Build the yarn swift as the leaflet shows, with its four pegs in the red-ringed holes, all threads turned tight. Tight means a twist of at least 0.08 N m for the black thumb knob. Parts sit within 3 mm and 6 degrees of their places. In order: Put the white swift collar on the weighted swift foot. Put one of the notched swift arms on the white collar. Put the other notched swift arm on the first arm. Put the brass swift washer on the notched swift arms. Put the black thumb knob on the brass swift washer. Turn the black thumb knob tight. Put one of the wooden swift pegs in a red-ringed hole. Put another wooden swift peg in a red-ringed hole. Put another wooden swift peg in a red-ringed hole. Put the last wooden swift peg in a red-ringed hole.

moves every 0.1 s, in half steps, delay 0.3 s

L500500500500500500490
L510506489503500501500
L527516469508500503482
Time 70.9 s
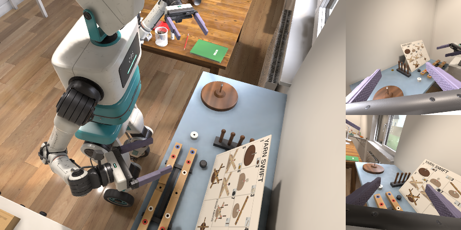C555 R493694343587519545548481415128e387720357 L526672475539517410410488459128e451717524

L540526445515500504500
L548534428521502508476
L547538418526506508500
L541540414528508509493
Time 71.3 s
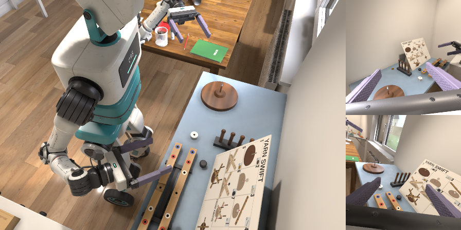C555 R493694343587519545548481415128e387720357 L530675470539521410410488458118e453716525

L530538415530508508500
L521534419530506508500
L514534422528504509493e595434514
L506536424528500507500e599458484
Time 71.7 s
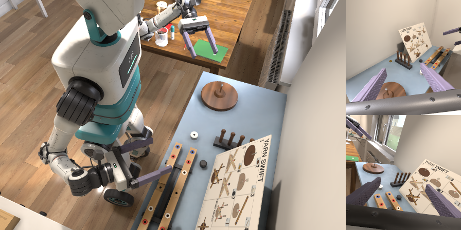C555 R493694343587519545548481414128e387720357 L539683452532541415408490461097e466708534

L501536422528498507494e606492443
L493538417528492509500e608510411
L488542410529486510494e605508390
L483544413528482509500
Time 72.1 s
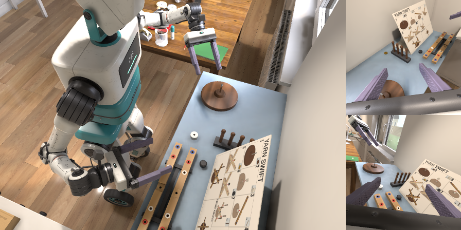C555 R493694343587519545548481414128e387720357 L542691435527561426408493461084e487694537

L478544417527478509493
L472548423523476511500e559494383
L469554426520474510493e551474398
L468562429520474510500e546460411
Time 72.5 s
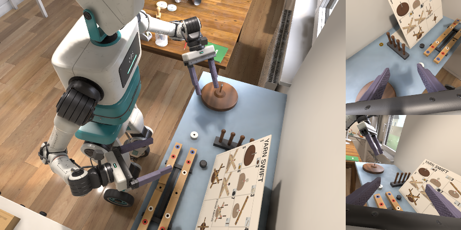C555 R493694343587519545548481414128e387720357 L539701416529578444413496450071e510695515

L469568435519476511494e536460417
L476572449515482513500e515484433
L481570465511488510500
L486558480508492507500
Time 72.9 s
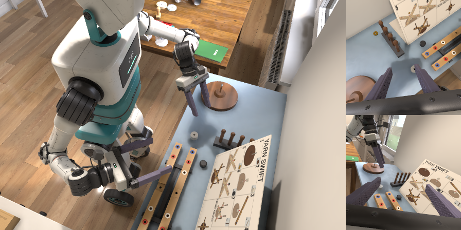C555 R493694343587519545548481414128e387720357 L533713399531588464425499434058e523690491

L491542491503496505500
L498524496
L500508500500500500497
L500500500500500500497
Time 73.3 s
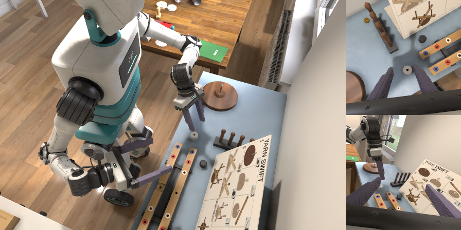C555 R493694343587519545548481414128e387720357 L530727392528593475432501427058e524690479

hold
hold
hold
L497520490
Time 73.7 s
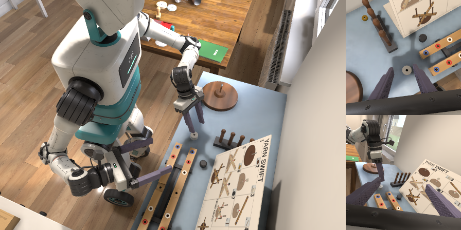C555 R493694343587519545548481415128e387720357 L530729392528593474432500427055e523691479

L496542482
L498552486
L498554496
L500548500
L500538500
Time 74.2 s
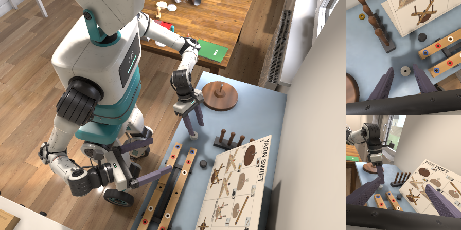C555 R493694343587519545548481414128e387720357 L529733390528593474432500427055e522693478

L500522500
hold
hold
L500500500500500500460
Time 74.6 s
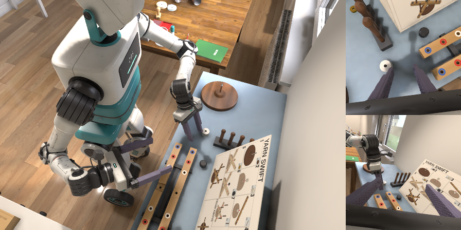C555 R493694343587519545548481415128e387720357 L529744389528593474432500427055e520697479

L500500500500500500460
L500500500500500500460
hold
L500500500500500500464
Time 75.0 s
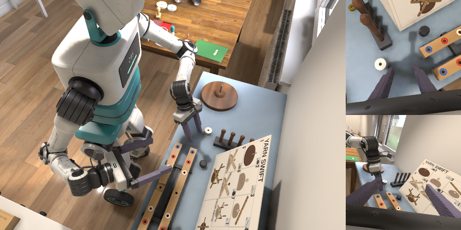C555 R493694343587519545548481415128e387720357 L529745389528593474432500427055e520698480

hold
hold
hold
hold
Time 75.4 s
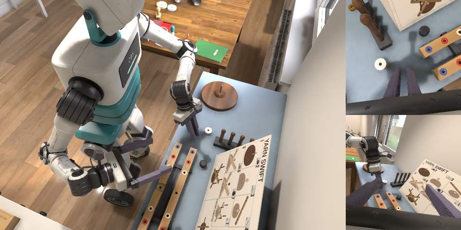C555 R493694343587519545548481415128e387720357 L529745389528593474432500427015e520698480

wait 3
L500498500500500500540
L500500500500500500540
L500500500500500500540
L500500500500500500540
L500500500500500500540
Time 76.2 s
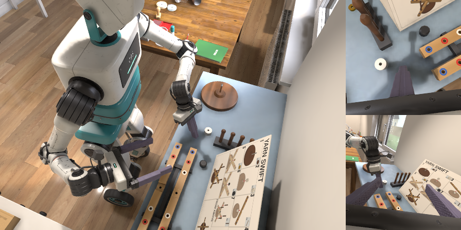C555 R493694343587519545548481415128e387720357 L529745389528593474432500427000e520698480

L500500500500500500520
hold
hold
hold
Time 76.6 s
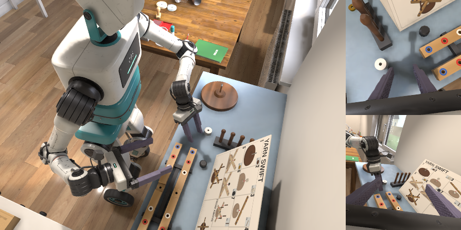C555 R493694343587519545548481415128e387720357 L529745389528593474432500427056e520698480

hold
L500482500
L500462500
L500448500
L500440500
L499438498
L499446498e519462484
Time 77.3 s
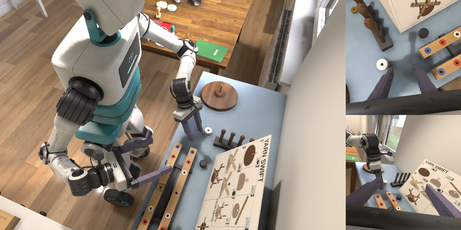C555 R493694343587519545548481415128e387720357 L529741389528593474432500427056e521696479

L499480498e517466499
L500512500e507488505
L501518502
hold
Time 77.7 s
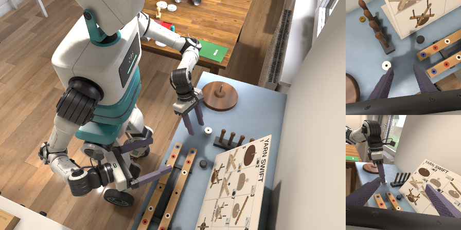C555 R493694343587518545548481415128e387720357 L529728389528593474432500427056e524690476

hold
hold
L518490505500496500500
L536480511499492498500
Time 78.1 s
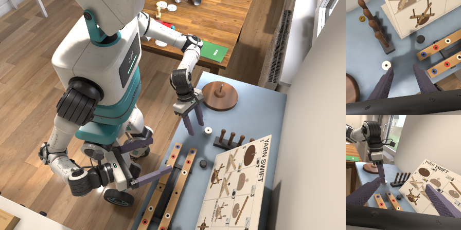C555 R493694343587519545548481414128e387720357 L529730389528593474432500427056e525688477

L553474519496486497500
L561476522496482497500
L553494519498484496500
L542514513498488496500
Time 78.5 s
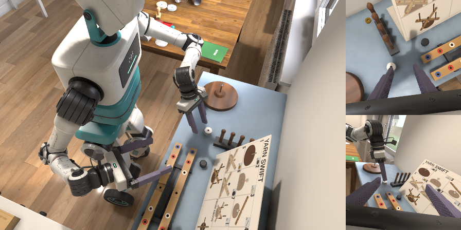C555 R493694343587519545548481415128e387720357 L534727391530592475435500424056e526687478

L524524508498492496500
L509524505499496498500
L500516500500498500500
hold
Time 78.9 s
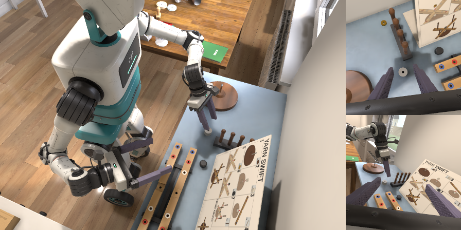C555 R493694343587519545548481414128e387720357 L545727395534591477444500417056e526686482

hold
hold
L501522502
L503544501499500498500
L501552502
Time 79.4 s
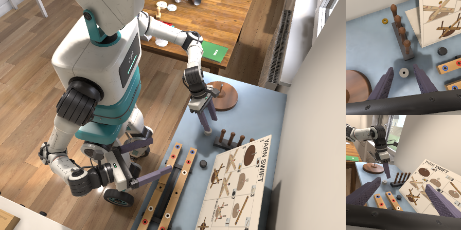C555 R493694343587519545548481415128e387720357 L545730395535591477445500416056e525687483

L501548502
L501542502
L500534500
L500520500
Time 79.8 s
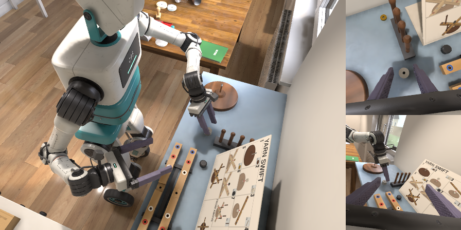C555 R493694343587519545548481415128e387720357 L546737395535591477445500416056e524691484

hold
hold
L500498500500498500460
L500500500500498500460
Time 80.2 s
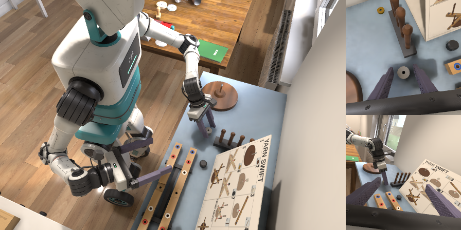C555 R493694343587519545548481415128e387720357 L546745395535591477445500416056e522694485

L499500498500500500460
L500500500500500500460
L500500500500500500490
L500500500500500500490
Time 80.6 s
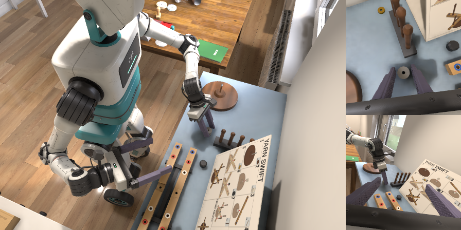C555 R493694343587519545548481415128e387720357 L546745395536591477446500416034e522694485

L500500500500500500490
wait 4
L500480500
L501460502
L502446508
L505438515
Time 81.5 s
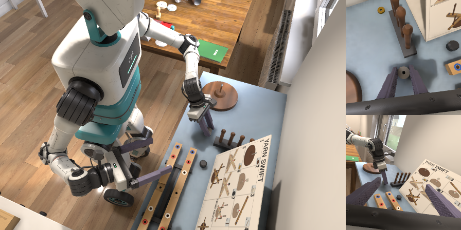C555 R493694343587519545548481415128e387720357 L546744395536591477446500416032e522694485

L510432531
L516430548
L520432561
L525438570
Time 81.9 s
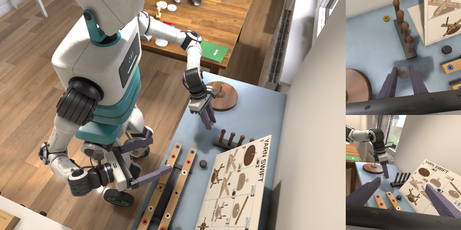C555 R493694343587518545548481415128e387720357 L546732398536591477446500416032e524689486

L526448578
L528454582
L529458584
L530462586
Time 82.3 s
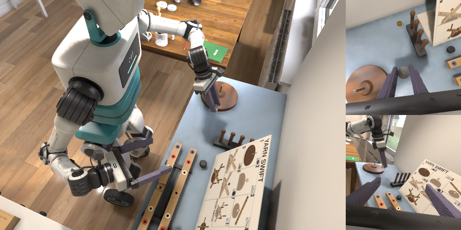C555 R493694343587518545548481415128e387720357 L551717412536590477446500416032e526682497

L531470587
L531478589
L529494588
L528514582500500500500
